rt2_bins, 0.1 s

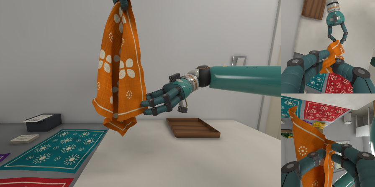R 461 -12 1015, -39 86 -34, -91 -42 0, 9, tips 0 -13 145, 12 14 146, -12 13 146. L 469 41 1263, 22 -24 -95, -97 -19 -17, 0, tips 0 4 143, 12 -5 145, -12 -6 145. Base. Head 0 8. Camera 200 0 1084, 99 0 -14, 0 -100 0

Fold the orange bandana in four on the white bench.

0 128 128 128 128 128 128 248 128 127 130 128 129 129 128 129 129 128 128 128 128 128 128 255 128 128 128 128 128 128 128 128 128 128 128 128 128 128
